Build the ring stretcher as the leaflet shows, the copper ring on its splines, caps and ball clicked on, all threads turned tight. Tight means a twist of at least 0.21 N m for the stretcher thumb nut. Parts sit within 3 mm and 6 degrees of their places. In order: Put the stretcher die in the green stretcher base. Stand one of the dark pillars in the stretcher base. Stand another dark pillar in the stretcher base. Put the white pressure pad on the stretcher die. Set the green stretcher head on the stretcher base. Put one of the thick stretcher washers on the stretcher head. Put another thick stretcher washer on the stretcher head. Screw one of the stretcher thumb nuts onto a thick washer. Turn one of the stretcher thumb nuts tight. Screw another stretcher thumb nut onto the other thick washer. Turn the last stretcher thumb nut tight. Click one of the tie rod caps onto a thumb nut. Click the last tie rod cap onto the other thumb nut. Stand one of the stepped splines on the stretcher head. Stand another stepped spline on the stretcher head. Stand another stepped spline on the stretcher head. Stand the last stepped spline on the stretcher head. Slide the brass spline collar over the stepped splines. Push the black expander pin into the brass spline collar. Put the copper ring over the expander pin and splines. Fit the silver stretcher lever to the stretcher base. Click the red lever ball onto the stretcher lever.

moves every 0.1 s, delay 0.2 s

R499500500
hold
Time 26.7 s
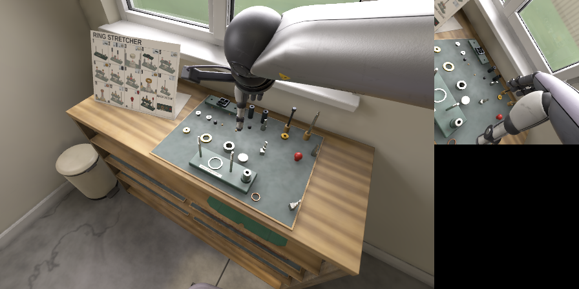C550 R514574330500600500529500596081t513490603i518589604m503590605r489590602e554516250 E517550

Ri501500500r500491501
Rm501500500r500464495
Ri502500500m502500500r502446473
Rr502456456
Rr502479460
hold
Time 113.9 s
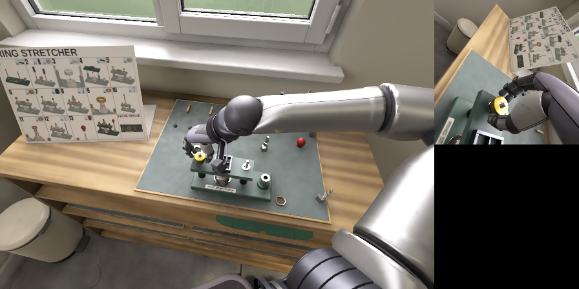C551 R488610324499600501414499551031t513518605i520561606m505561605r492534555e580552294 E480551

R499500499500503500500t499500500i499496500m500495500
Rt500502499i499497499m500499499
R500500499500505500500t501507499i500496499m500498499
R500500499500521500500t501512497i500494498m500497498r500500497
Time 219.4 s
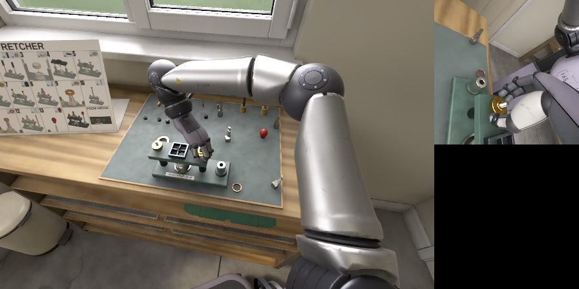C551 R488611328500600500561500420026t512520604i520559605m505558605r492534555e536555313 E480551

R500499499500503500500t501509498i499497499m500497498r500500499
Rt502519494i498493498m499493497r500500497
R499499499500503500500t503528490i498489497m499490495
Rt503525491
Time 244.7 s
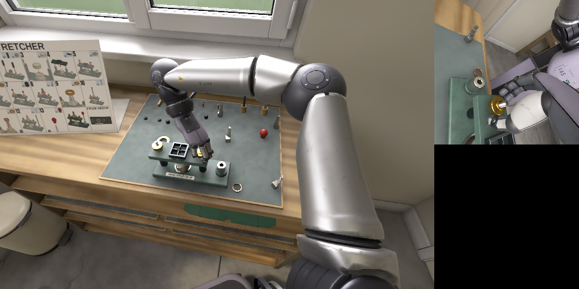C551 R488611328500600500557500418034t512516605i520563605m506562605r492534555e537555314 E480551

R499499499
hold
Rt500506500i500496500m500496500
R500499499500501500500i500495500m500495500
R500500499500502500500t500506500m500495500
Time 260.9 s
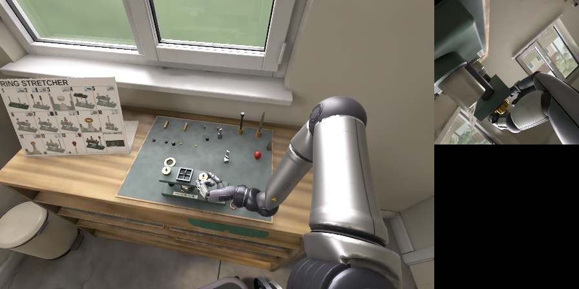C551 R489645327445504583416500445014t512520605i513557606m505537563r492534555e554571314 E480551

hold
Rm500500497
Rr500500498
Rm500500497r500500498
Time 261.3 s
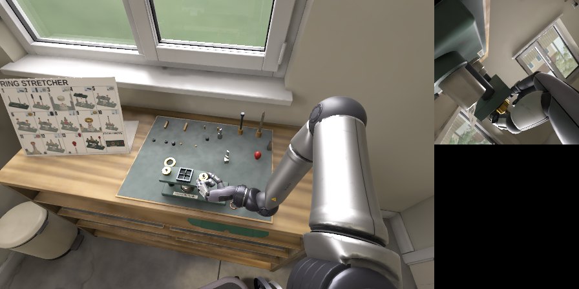C551 R489645327445504583416500445013t513521604i513556605m505537560r492534553e554571314 E480551

Rr500500498
hold
Rm500500497r500500498
hold
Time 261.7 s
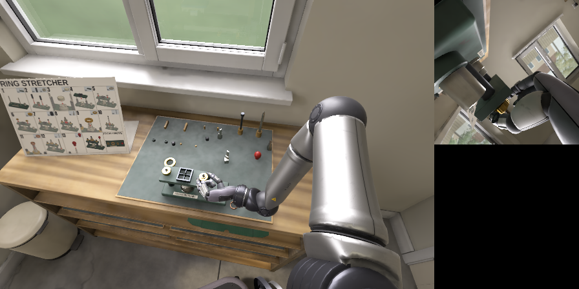C551 R489645327445504583416500445013t513521604i512556605m505537557r492534550e554571314 E480551

hold
Rt500509498m500501498r500501499
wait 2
R499497499
R499493499r500501499
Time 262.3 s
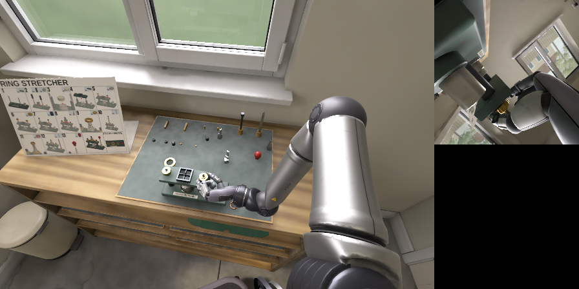C551 R489645327445504583416500445013t512521604i512556605m505538553r492535548e554571314 E480551

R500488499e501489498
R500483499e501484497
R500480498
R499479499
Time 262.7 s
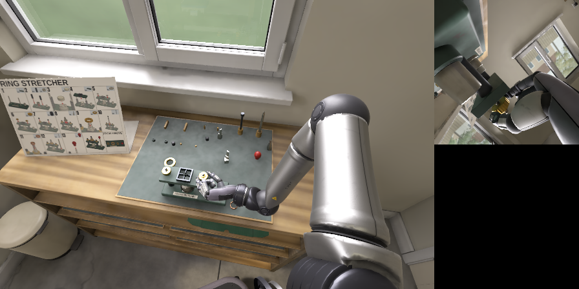C551 R489643328445504583416500445013t512521604i512556605m505538553r492536547e554569314 E480551

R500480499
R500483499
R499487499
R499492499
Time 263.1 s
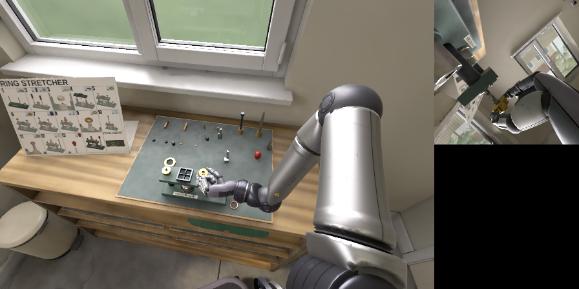C551 R489637327445504583417500445012t512522604i513555605m505538553r492536547e555563313 E480551

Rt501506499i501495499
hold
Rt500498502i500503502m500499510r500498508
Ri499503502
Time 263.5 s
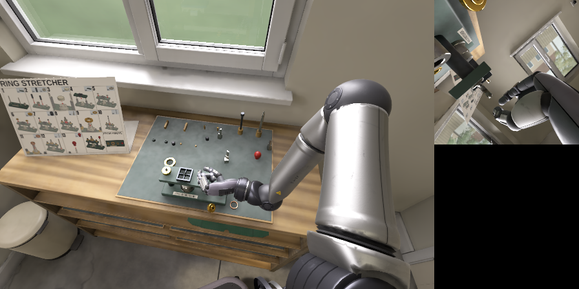C551 R489635327445504583416500445000t513530602i514547603m506538553r492536547e556560312 E480551

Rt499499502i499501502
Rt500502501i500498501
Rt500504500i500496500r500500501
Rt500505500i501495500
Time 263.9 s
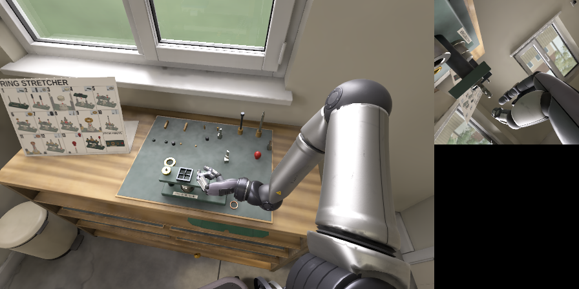C551 R489635327445504583416500445002t513528604i513549605m506537562r492534555e556560312 E480551

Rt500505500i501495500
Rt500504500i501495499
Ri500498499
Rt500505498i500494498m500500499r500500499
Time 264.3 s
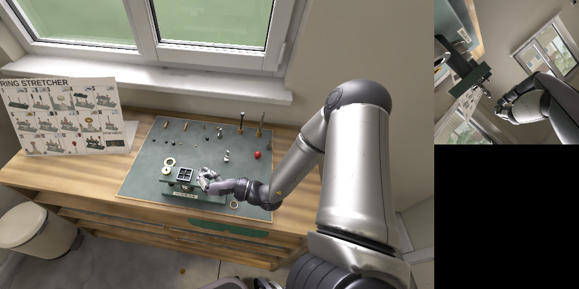C551 R489635327445504583416500445000t513533605i514545606m506537563r492534555e556560312 E480551

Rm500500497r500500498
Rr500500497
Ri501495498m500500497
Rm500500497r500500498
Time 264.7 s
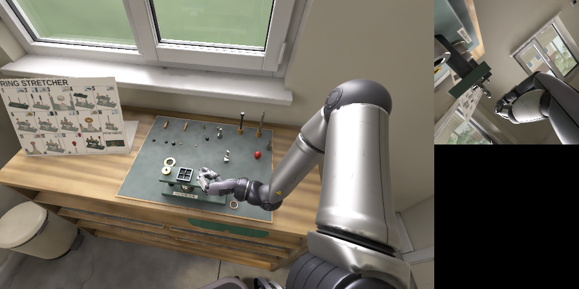C551 R489635327445504583416500445000t512534604i514543605m506537561r492534554e556560312 E480551

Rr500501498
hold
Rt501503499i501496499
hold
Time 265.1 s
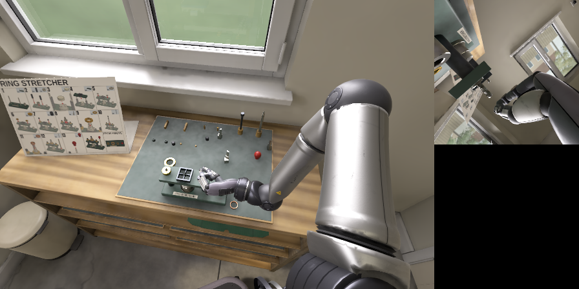C551 R489635327445504583416500445000t512534604i514543605m506537558r492534551e556560312 E480551

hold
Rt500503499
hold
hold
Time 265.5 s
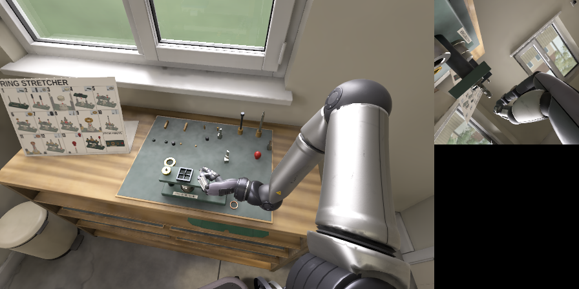C551 R489635327445504583416500445000t513534604i515543605m506537557r492535551e556560312 E480551

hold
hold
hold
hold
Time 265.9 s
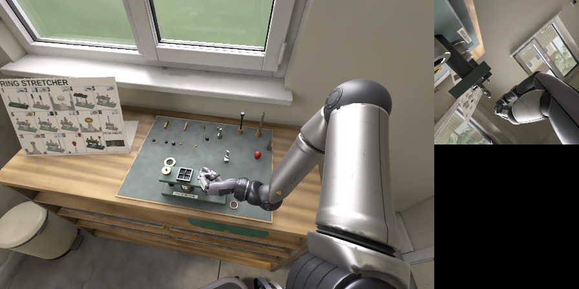C551 R489635327445504583416500445000t513534604i515543605m506537557r492535551e556560312 E480551

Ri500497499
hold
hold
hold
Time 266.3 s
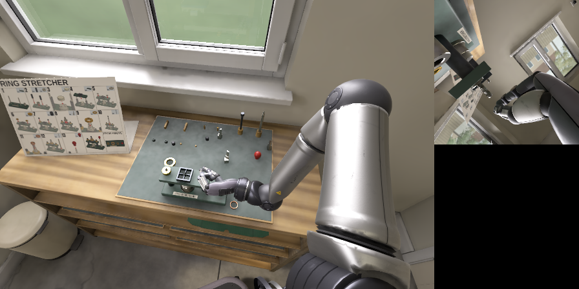C551 R489635327445504583416500445000t513534604i514543605m506537557r492535551e556560312 E480551

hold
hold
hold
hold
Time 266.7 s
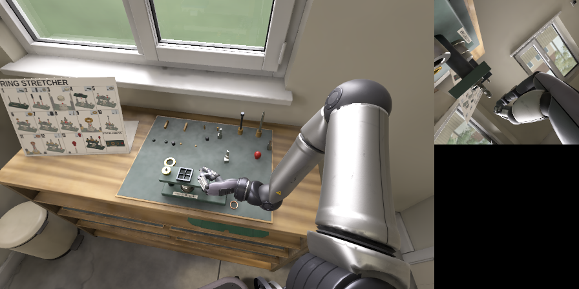C551 R489635327445504583416500445000t513534604i514543605m506537557r492535551e556560312 E480551

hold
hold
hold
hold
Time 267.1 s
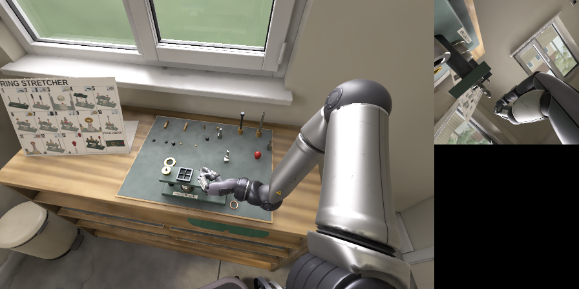C551 R489635327445504583416500445000t513534604i514543605m506537557r492535551e556560312 E480551

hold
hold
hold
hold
